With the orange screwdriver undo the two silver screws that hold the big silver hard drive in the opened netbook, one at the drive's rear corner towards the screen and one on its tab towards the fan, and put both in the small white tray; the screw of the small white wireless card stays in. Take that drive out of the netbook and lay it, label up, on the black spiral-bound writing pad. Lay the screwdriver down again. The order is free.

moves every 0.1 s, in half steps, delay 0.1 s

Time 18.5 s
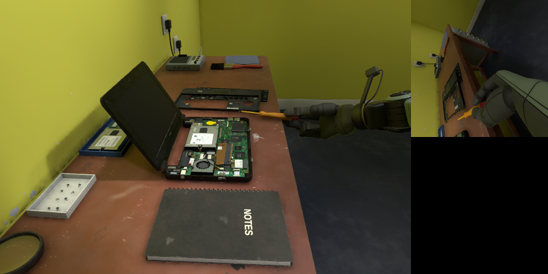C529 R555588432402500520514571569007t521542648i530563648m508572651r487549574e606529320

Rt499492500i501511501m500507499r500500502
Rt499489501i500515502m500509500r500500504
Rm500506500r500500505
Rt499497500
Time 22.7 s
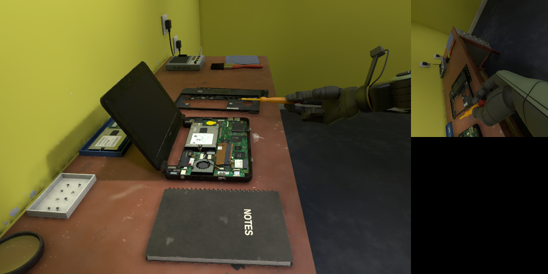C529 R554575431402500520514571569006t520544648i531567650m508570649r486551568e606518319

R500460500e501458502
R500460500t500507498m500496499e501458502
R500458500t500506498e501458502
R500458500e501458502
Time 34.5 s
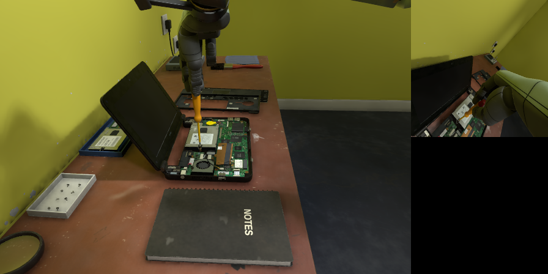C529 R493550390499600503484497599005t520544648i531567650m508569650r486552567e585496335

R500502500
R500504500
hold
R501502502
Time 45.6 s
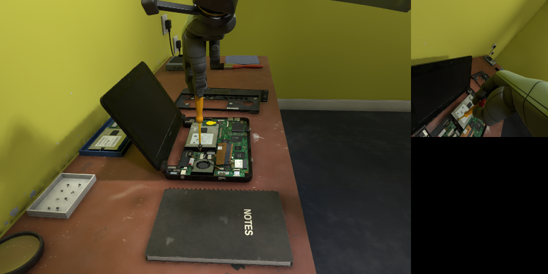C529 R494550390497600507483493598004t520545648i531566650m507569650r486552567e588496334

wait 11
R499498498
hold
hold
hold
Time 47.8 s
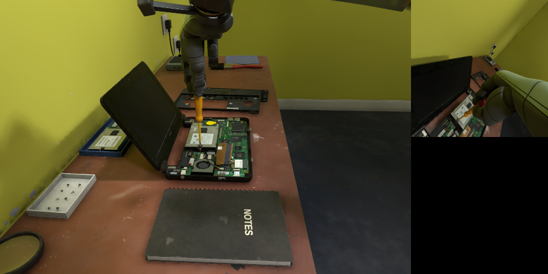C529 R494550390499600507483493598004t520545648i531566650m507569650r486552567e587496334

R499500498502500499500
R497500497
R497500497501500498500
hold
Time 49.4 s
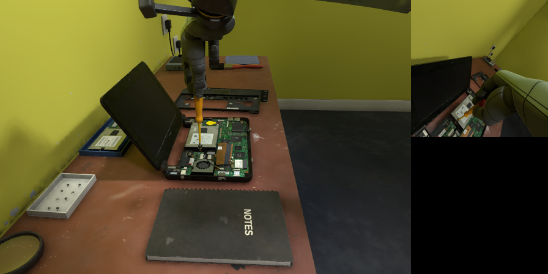C529 R494550389498600509483491598004t520545648i531566650m507569650r486552567e588496334

R501500496
hold
hold
hold
hold
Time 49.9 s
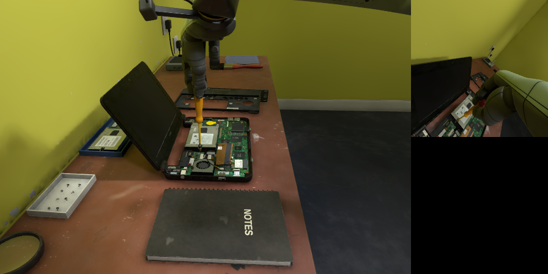C529 R494550388498599511483489598004t520545648i531566650m507569650r486552567e589497333

R500498500499500498500
R499498502
R499500502
hold
hold
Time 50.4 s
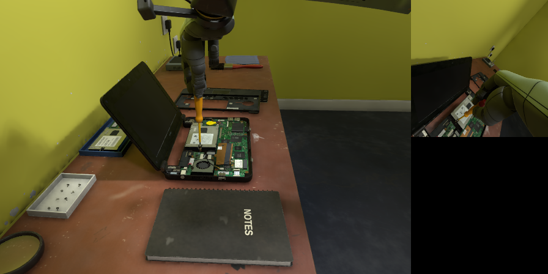C529 R494550389499599511483489598004t520545648i531566650m507569650r486552567e588496334

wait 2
R497500505495500497500
R494500510491500496500
R496498507493500498500m500491495
Rt500510497
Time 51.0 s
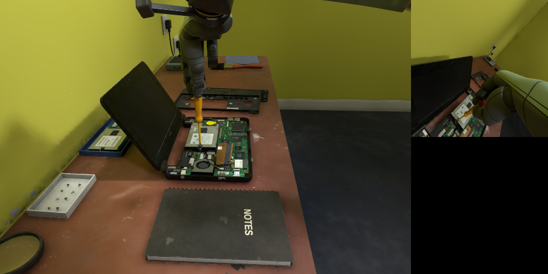C529 R494550390500600507483493598004t520545648i531566650m507569650r486552567e586496334

Rm500491496
hold
hold
hold
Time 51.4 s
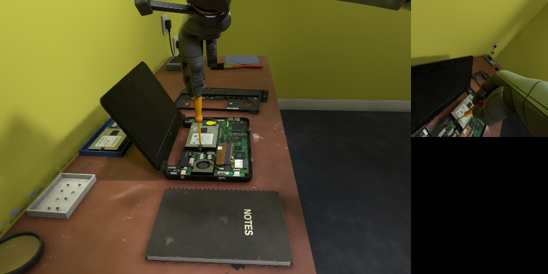C529 R493550390500600506483494598004t520544648i531566649m507569649r486552567e586496335

R501502502
R501502502
hold
hold
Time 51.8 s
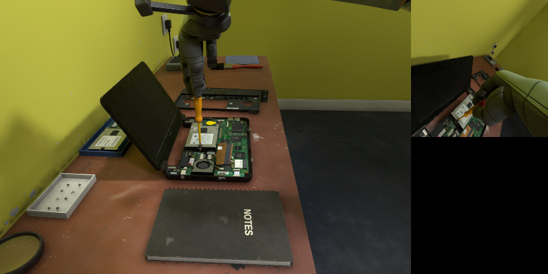C529 R493550390500600506483494598004t520544648i531566649m507569649r486552567e586496335

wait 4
R499498498
hold
hold
hold
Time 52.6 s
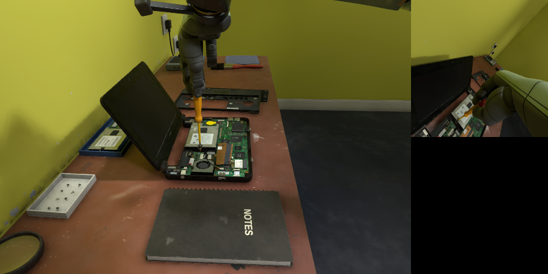C529 R493550390500600506483494598004t520544648i531566649m507569649r486552567e586496335

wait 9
R502500499500508500500
R500500500500516500500
R498500501500512500500
hold
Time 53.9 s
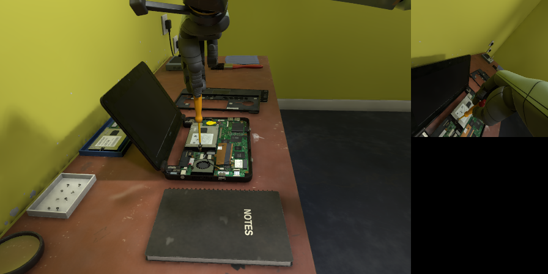C529 R493550390501600506490494599004t520544648i531566649m507569649r486552567e584496335

hold
hold
hold
R500500500
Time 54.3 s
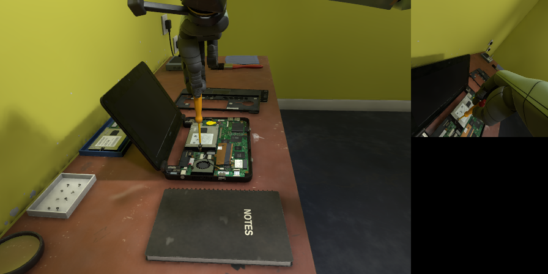C529 R493550390501600506491494599004t520544648i531566649m507569649r486552567e583495335

R500504500
R500506500
Rt500511497
Rt500513496i498494498m500490496
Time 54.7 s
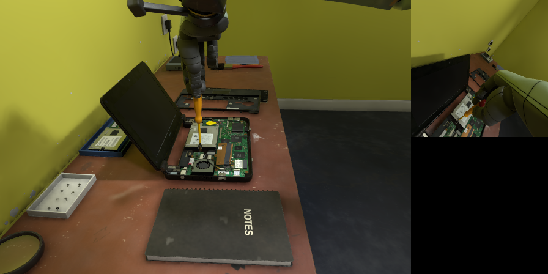C529 R493551390501600506491494599004t520544648i531565649m507569649r486552567e583495335

Rt500515495i498493497m500490495
Rt500516495i498492497m500489495
hold
R502504499
R502506499
R502508499500496500500
R502508499499486498500
R502508499499476498500
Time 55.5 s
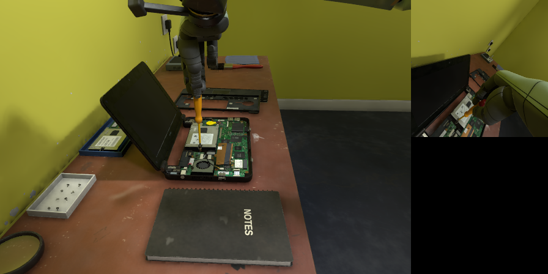C529 R493551390501600507489494599003t520545648i531565649m507569650r486552567e584495335

R504508499500472500500
R506508498498472501500
R504508499498472501500
R504508499500472500500
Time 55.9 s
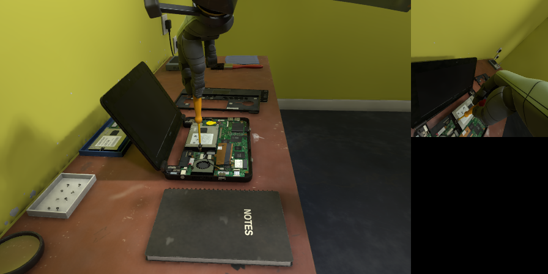C529 R493551390500600506471494595003t520545648i531566650m507569650r486552567e589497334

R504508501500472500500
R504508499500472500500
R504508499500472500500
R504508501498472501500
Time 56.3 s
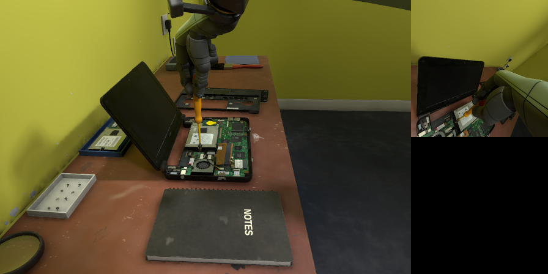C529 R494551390499600507451493587003t521545648i531566650m507568649r486552567e594497333

R504508501498472501500
R504508499500472500500
R504508499499472498500t496515494m500491495
R504508501499472498500
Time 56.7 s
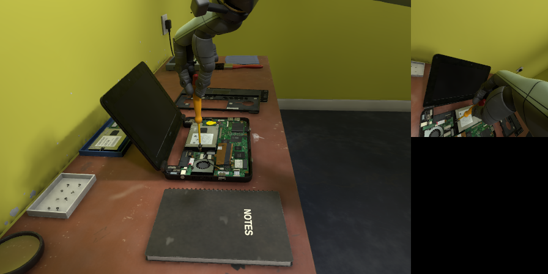C529 R494551390497600506434493575003t522545648i531567650m507568649r486552567e598498333

R504508501500472500500
R504508499498476501500
hold
hold
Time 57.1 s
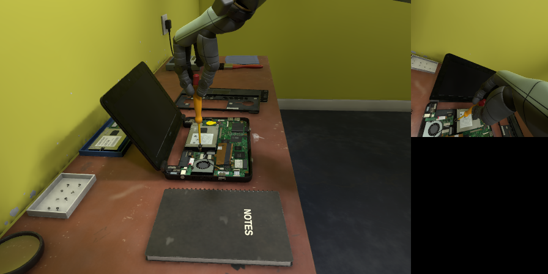C529 R494551390496600505421494561003t522545648i531567650m507567649r486552567e600498333

hold
Rt495518493i497488495m500490495
Rt495522491i497486494m500488494
Rt495523491
R502508501499496498500
R502508499499488498500
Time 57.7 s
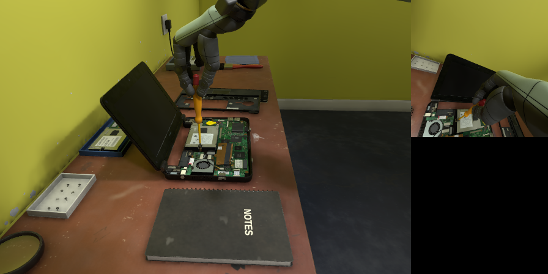C529 R494551390496600505420494560002t522545648i531566650m507567649r486552567e600498333

R502508499499482498500
R504508501500478500500
R504508501500476500500
R504508499498476499500
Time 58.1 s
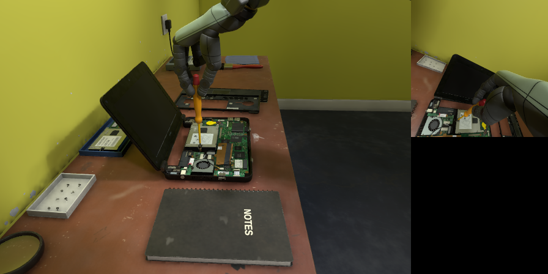C529 R494551390495600505413493548002t522546648i531567650m507567649r486552567e600498333

R502508499498476499500
R502508501499476498500t494523491
R502508501499478498500
R504508499498486499500
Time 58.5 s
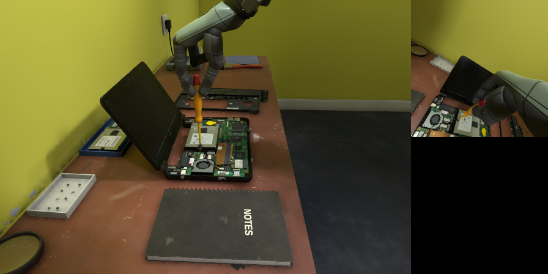C529 R494551390495600505406494532002t522546648i531566650m507568649r486552567e599498334

hold
hold
hold
hold
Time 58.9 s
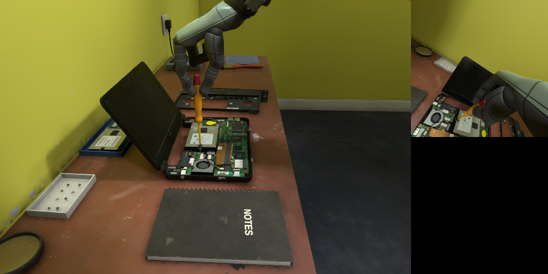C529 R495551390495600504404494529003t520546648i531566649m507569649r486552567e599498335

R502508499
hold
hold
R503508497500500500500
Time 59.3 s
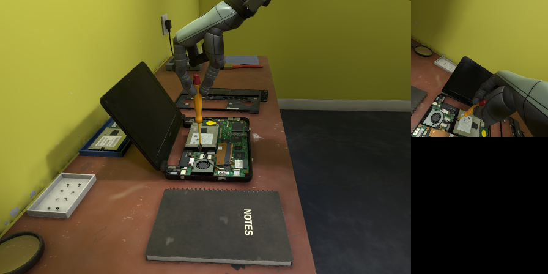C529 R495551390495600504404494529003t519546648i531565649m507569650r486552567e598498335

hold
hold
R502508499
R502508499498498499500t498521491i497490496m500487494
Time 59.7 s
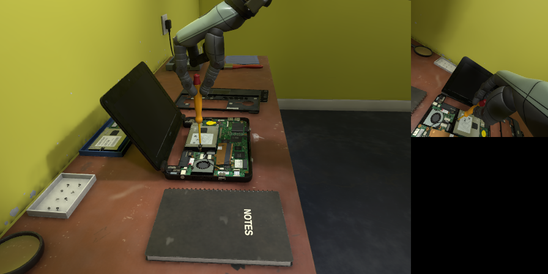C529 R495551390494600504404493529003t519546648i531565649m507570650r486552567e599498334

R502508499499486498500t498520492
R504506501499472498500t498519493i497491497m500488495
R504506501498464499500t497518493
R502506501498462499500t497517494i498491497m500488495
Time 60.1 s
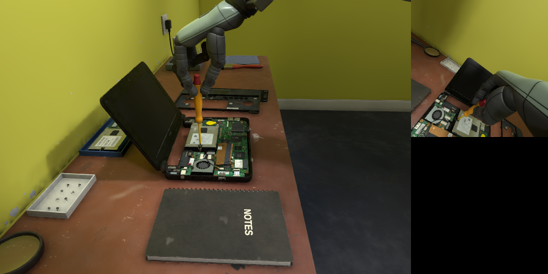C529 R495551390494600504401493515003t519545648i531565649m508570650r486552567e598498336

R502506501499462498500
R502506501499462498500t498517494i498492497m500489495
R502506501498464499500
R502506501498464499500
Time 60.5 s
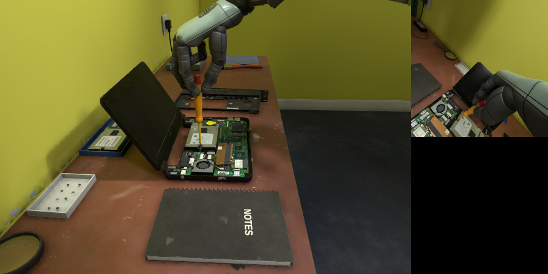C529 R495551390493600502401494487003t518545648i531564649m508570650r486552567e593497341

R502506501499462498500
R502506501499462498500t500517494i498493497
R502506501498462499500
R502506501498464499500
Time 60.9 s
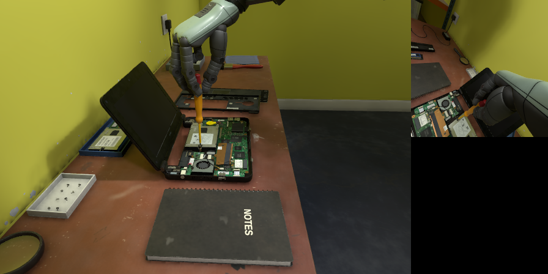C529 R495551391493600500408494460003t518545648i531564649m508570650r486552567e588495347

R501506502499464498500
R501506502499462498500
R502506501499462498500t500517494
R502506501499464498500
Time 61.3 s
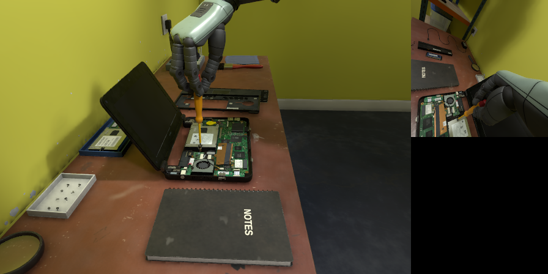C529 R495551391494600499423494437003t518545648i531564649m508570650r486552567e581492354

R501506502499464498500
R500506500499462498500
R500506500499462498500
R501506502499462498500t501517494
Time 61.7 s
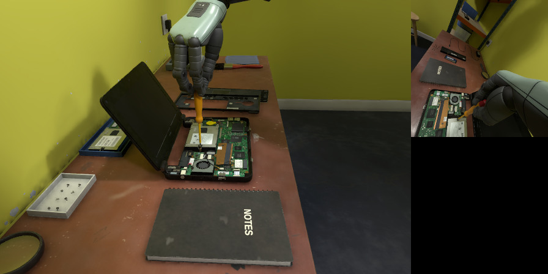C529 R495551391494600497443494418003t518545648i531564649m508570650r486552567e574487361

R501506502499462498500
R501506502499464498500
R501506502499464498500
R502506499499462498500
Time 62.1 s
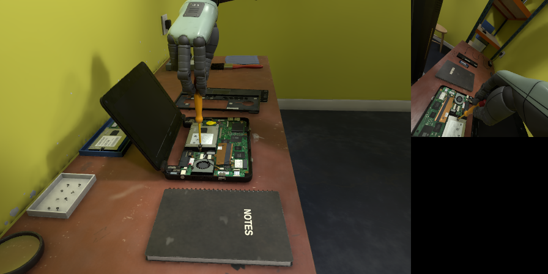C529 R495551392495600496468494405003t518545648i531564649m508570650r486552567e566482367

R500506500499462498500
R500506500499464498500t502517494
R500506500501464498500
R500506500501462498500
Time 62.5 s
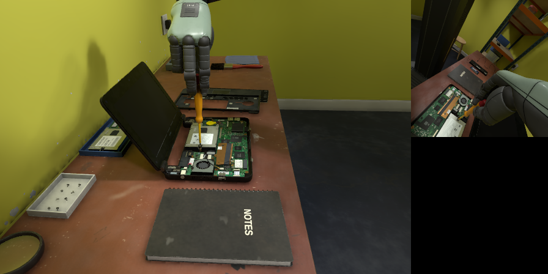C529 R495551392497600494495494400003t519545648i531565649m508570650r486552567e557475372

R500506500499462498500
R498506501499464498500
R500506500501478498500
R502506499501492498500
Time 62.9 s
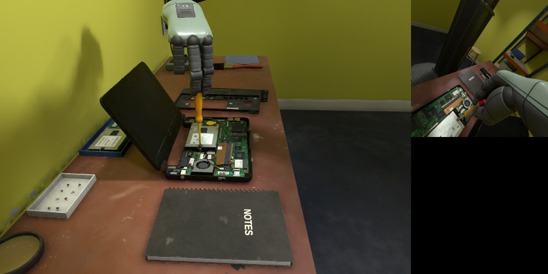C529 R494551392499600494521494402003t519545648i531565649m508570650r486552567e547465376

hold
hold
hold
R502502499
